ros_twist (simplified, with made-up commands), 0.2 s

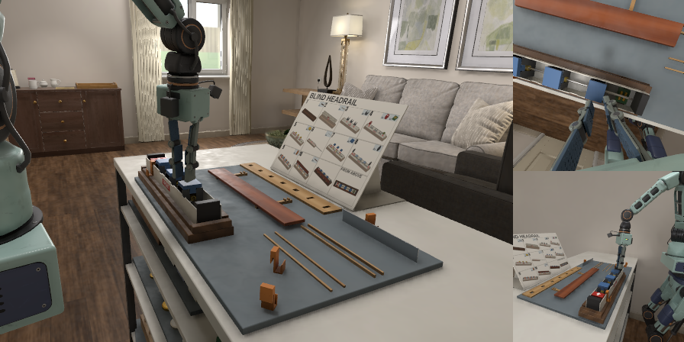R 416 229 130, 2 9 -100, 36 -93 -8, 22. Base. Camera 41 -501 371, 60 75 -28, 79 -62 2

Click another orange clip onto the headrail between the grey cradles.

twist: {linear: {x: -0.041, y: -0.272, z: -0.029}, angular: {x: -0.06, y: 0.07, z: -1.09}}
gripper: {position: 0.022}
cmd_vel: {linear: {x: 0.000, y: 0.000}, angular: {z: 0.00}}
